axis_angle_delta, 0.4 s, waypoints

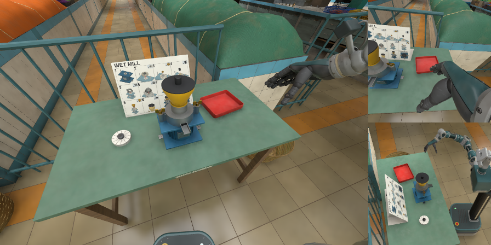R 495 -342 309, -1 49 -87, 99 -10 -6, 96, tips 15 -12 123, 21 106 124, 4 106 125, -13 107 122, -28 104 102. Base. Head -3 47. Camera 131 -11 573, 67 -4 -74, -6 -100 0

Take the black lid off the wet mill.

position: 5.6 14.9 1.3; rotation: 0.02 0.11 0.99 12.3
base: 0.0 0.0 0.0
head: -0.1 0.0
